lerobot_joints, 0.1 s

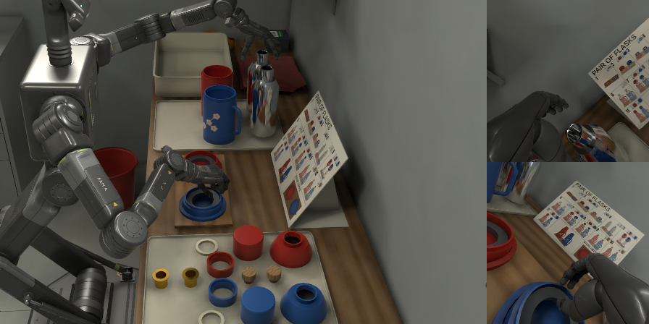R joints 41 43 -69 123 7 -63 62, 436 -78 67, 26 13 -96, 90 32 29, 20, tips 15 28 124, 24 62 125, 6 64 125, -10 42 57, -22 41 51. L joints 87 54 -61 78 72 -68 13, 622 355 333, 16 -3 -99, -97 16 -16, 96, tips 15 19 119, 21 -100 125, 4 -101 125, -12 -103 122, -28 -100 105. Torso joints 318. Base. Camera 342 -1526 1181, 10 82 -57, 99 -9 4
{"right_j1.pos": 41.2, "right_j2.pos": 42.9, "right_j3.pos": -69.1, "right_j4.pos": 123.1, "right_j5.pos": 7.5, "right_j6.pos": -62.6, "right_j7.pos": 62.1, "right_grip.pos": 21, "right_thumb_x.pos": 15.2, "right_thumb_y.pos": 28.1, "right_thumb_z.pos": 124.3, "right_index_x.pos": 24.4, "right_index_y.pos": 61.9, "right_index_z.pos": 125.4, "right_middle_x.pos": 6.0, "right_middle_y.pos": 63.6, "right_middle_z.pos": 124.9, "right_ring_x.pos": -9.9, "right_ring_y.pos": 42.4, "right_ring_z.pos": 56.6, "right_little_x.pos": -22.2, "right_little_y.pos": 41.4, "right_little_z.pos": 51.1, "left_j1.pos": 86.7, "left_j2.pos": 53.8, "left_j3.pos": -61.4, "left_j4.pos": 78.4, "left_j5.pos": 71.7, "left_j6.pos": -68.3, "left_j7.pos": 12.9, "left_grip.pos": 100, "left_thumb_x.pos": 14.7, "left_thumb_y.pos": 18.7, "left_thumb_z.pos": 119.4, "left_index_x.pos": 21.0, "left_index_y.pos": -100.1, "left_index_z.pos": 125.2, "left_middle_x.pos": 4.1, "left_middle_y.pos": -101.1, "left_middle_z.pos": 125.0, "left_ring_x.pos": -12.4, "left_ring_y.pos": -102.9, "left_ring_z.pos": 121.6, "left_little_x.pos": -28.1, "left_little_y.pos": -100.1, "left_little_z.pos": 104.6, "t1.pos": 317.6, "forward.pos": 0.0, "left.pos": 0.0, "turn_left.pos": 0.0}

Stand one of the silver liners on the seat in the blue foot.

{"right_j1.pos": 41.3, "right_j2.pos": 43.1, "right_j3.pos": -69.0, "right_j4.pos": 123.4, "right_j5.pos": 7.6, "right_j6.pos": -62.7, "right_j7.pos": 62.0, "right_grip.pos": 38, "right_thumb_x.pos": 15.2, "right_thumb_y.pos": 20.7, "right_thumb_z.pos": 124.3, "right_index_x.pos": 24.4, "right_index_y.pos": 71.7, "right_index_z.pos": 125.4, "right_middle_x.pos": 6.0, "right_middle_y.pos": 71.8, "right_middle_z.pos": 125.0, "right_ring_x.pos": -10.0, "right_ring_y.pos": 40.6, "right_ring_z.pos": 60.7, "right_little_x.pos": -21.1, "right_little_y.pos": 40.0, "right_little_z.pos": 55.6, "left_j1.pos": 85.6, "left_j2.pos": 51.8, "left_j3.pos": -61.1, "left_j4.pos": 72.3, "left_j5.pos": 72.2, "left_j6.pos": -65.3, "left_j7.pos": 7.8, "left_grip.pos": 93, "left_thumb_x.pos": 14.7, "left_thumb_y.pos": 10.4, "left_thumb_z.pos": 123.5, "left_index_x.pos": 21.1, "left_index_y.pos": -93.4, "left_index_z.pos": 125.1, "left_middle_x.pos": 4.1, "left_middle_y.pos": -92.2, "left_middle_z.pos": 125.0, "left_ring_x.pos": -12.5, "left_ring_y.pos": -92.1, "left_ring_z.pos": 121.5, "left_little_x.pos": -27.6, "left_little_y.pos": -92.7, "left_little_z.pos": 108.0, "t1.pos": 317.6, "forward.pos": -0.1, "left.pos": 0.0, "turn_left.pos": 0.0}
